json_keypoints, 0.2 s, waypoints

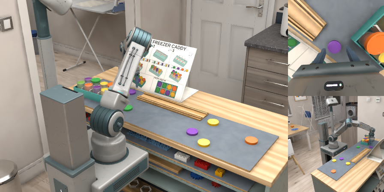R 540 301 56, 0 -1 -100, -76 65 -1, 68. Base. Camera -840 -948 910, 69 57 -44, 63 -78 -2
{"arm": {"points": [540.7, 302.8, 175.7, 573.7, 272.3, 56.0, 506.9, 330.1, 55.4]}, "base": [0.0, 0.0, 0.000]}

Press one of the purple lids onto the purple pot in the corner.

{"arm": {"points": [541.4, 302.7, 173.7, 574.9, 272.3, 54.1, 508.1, 330.0, 53.4]}}
